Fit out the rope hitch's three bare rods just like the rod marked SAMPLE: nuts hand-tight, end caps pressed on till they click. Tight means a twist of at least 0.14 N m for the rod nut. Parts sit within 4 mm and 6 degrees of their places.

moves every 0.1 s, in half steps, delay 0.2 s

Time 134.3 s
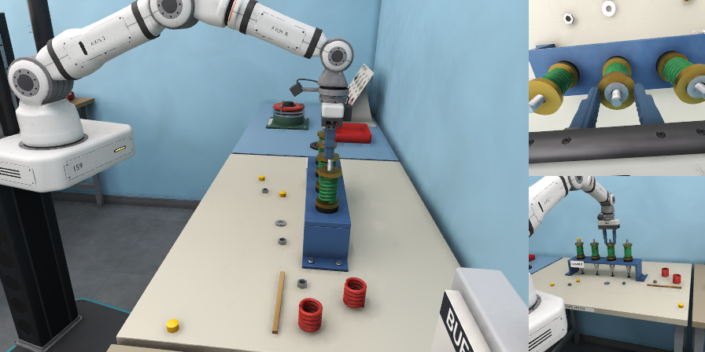C522 R539576476499600500513500599042e450493488

R463486502501500498500
R441518502
R428552502
R427580504
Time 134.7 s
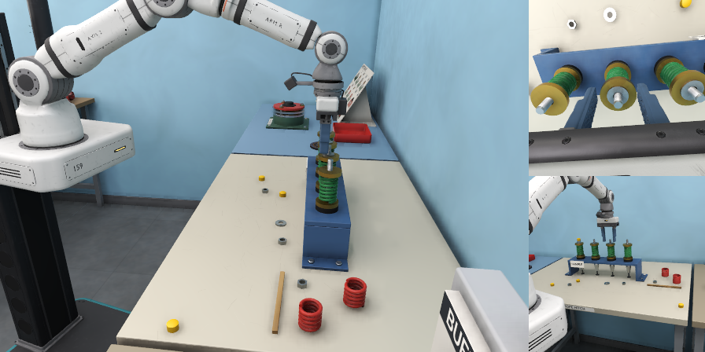C522 R534573476500600500513500599050e447488488

R433590504500502500500
R442598504
R450600502
R459604502
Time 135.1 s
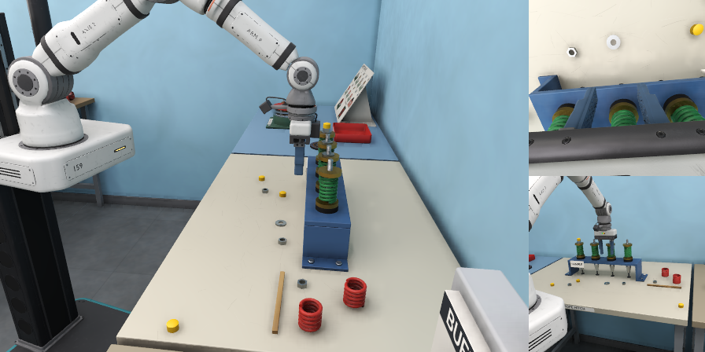C522 R520589477500600500514500599050e443480488

R468606502
R479598503
R486586502
R493562501
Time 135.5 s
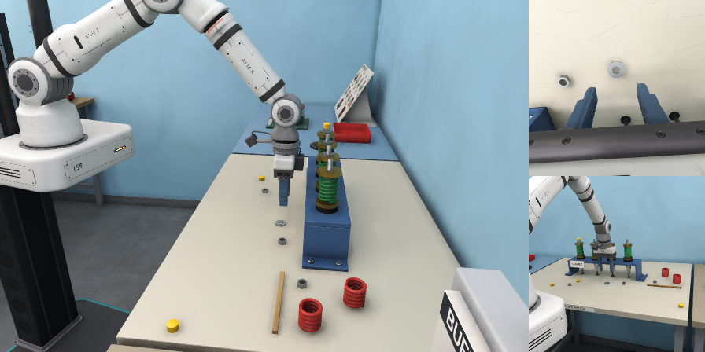C522 R512611477500600500514500599050e446486487

R497538501
R500516500
hold
R500500500
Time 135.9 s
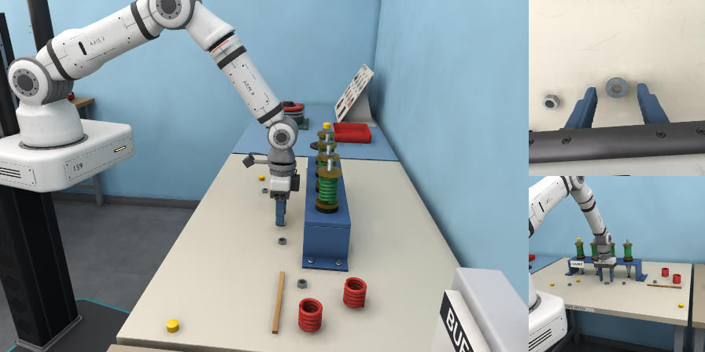C522 R511622478500600500514500599050e450494487

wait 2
R500506500
R500510500500500500489
R500514500
R500512500
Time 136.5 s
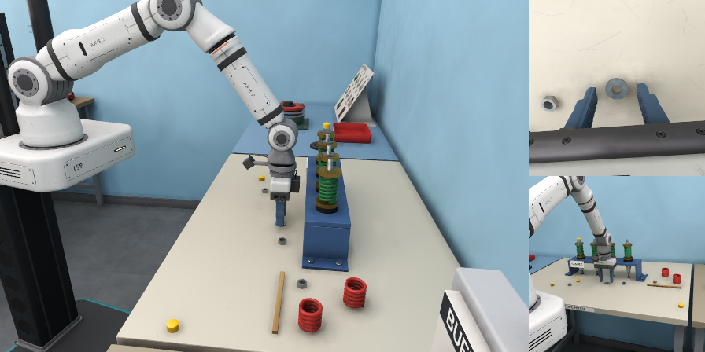C522 R511623478500600500514500599050e450494486

R498508499
hold
hold
R500500500500500500461
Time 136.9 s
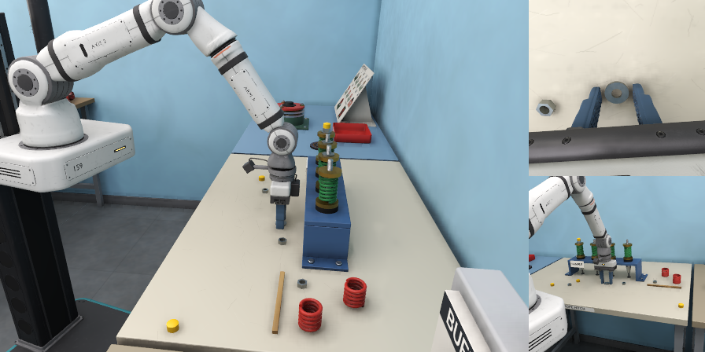C522 R511626477500600500514500599039e451496486

hold
hold
hold
hold
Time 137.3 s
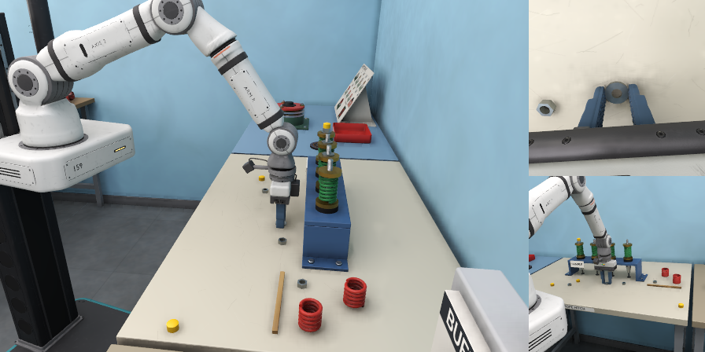C522 R511626477500600500514500599029e451496486

hold
R500488500
R500474500
R504448497
R505428494499502502500
R514408485
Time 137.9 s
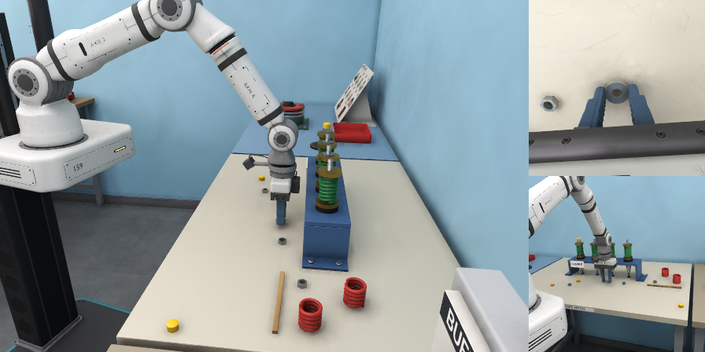C522 R511622477500600500514500599028e451494486

R518400478500504500500
R518394473502504501500
R519394471502506501500
R524396470499506502500
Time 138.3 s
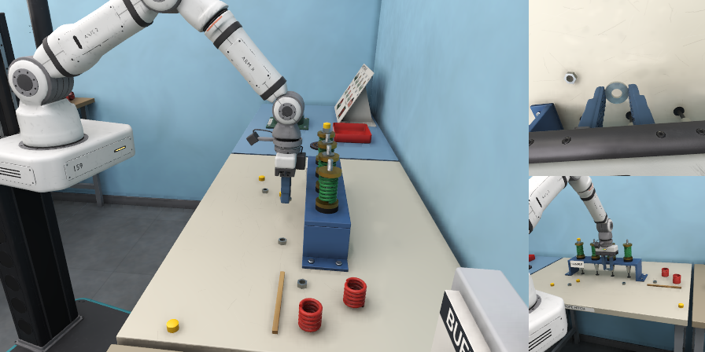C522 R514604474500600500516500599028e446485486

R530400466499506502500
R540404460500504500500
R547410454500506500500
R554418451500506500500
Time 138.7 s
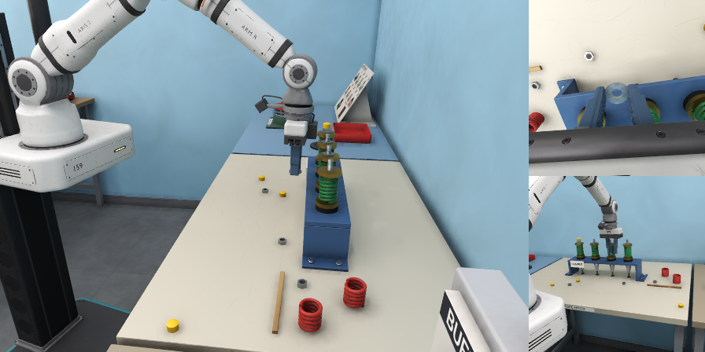C522 R519582468499600500520500598028e441478484

R556424450500506500500
R552434450499506497500
R543446454499506497500
R530464468
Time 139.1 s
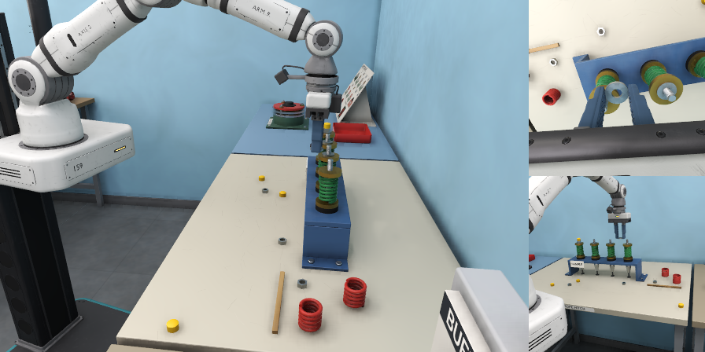C522 R530565458499600500524500597028e443482480

R517480479500502500500
R507492490500502500500
hold
hold
